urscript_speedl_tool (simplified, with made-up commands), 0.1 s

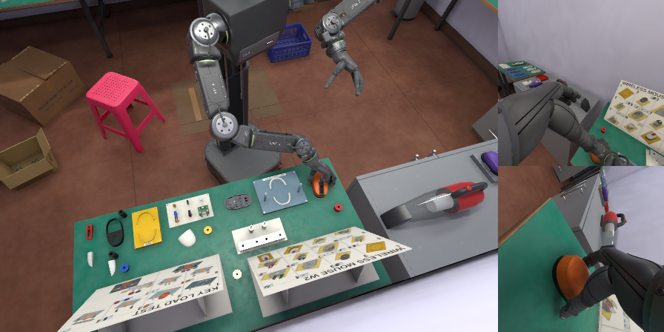R 290 1009 506, -1 86 -50, 100 0 -2, 78, tips 13 -6 104, 20 84 105, 5 85 105, -9 34 56, -18 33 50. L 305 657 669, -22 66 -72, -94 5 33, 81, tips 13 10 103, 18 -89 104, 3 -89 105, -11 -90 102, -24 -88 86. Base. Camera 1028, 0 87 50, 100 0 0

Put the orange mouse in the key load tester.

right: speedl(in_tool([0.004, -0.007, -0.001, 0.00, 0.00, 0.00]), a=5)
right: rq_move(7)
right: set_thumb([0.000, 0.000, 0.000])
right: set_index([0.000, 0.000, 0.000])
right: set_middle([0.000, 0.000, 0.000])
right: set_ring([0.000, 0.000, 0.000])
right: set_little([0.000, 0.000, 0.000])
left: speedl(in_tool([0.000, 0.000, 0.000, 0.00, 0.00, 0.00]), a=5)
left: rq_move(0)
left: set_thumb([0.000, 0.000, 0.000])
left: set_index([0.000, 0.000, 0.000])
left: set_middle([0.000, 0.000, 0.000])
left: set_ring([0.000, 0.000, 0.000])
left: set_little([0.000, 0.000, 0.000])
set_base([0.000, 0.000, 0.00])
